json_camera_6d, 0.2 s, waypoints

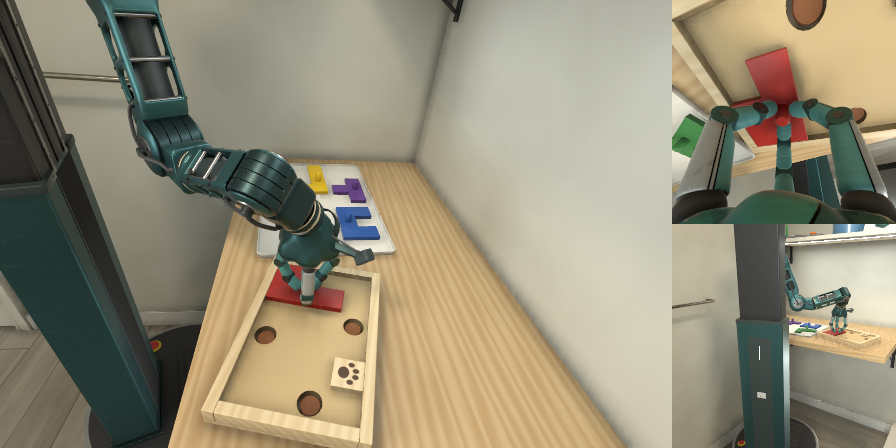R -53 111 565, -10 78 62, -81 29 -50, 17, tips 0 -18 151, 14 8 150, -14 8 151. Base. Camera 1319, 9 -83 -56
{"arm": {"position": [-0.053, 0.111, 0.565], "rotation": [0.573, 0.555, -0.602, -0.813, 0.294, -0.502], "gripper": 0.017, "thumb": [0.000, -0.018, 0.151], "index": [0.014, 0.008, 0.150], "middle": [-0.014, 0.008, 0.151]}, "base": [0.000, 0.000, 0.000]}

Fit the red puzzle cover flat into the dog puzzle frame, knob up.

{"arm": {"position": [-0.052, 0.110, 0.565], "rotation": [0.574, 0.553, -0.604, -0.813, 0.293, -0.503], "gripper": 0.018, "thumb": [0.000, -0.019, 0.151], "index": [0.013, 0.008, 0.150], "middle": [-0.014, 0.008, 0.151]}, "base": [0.001, 0.000, 0.001]}
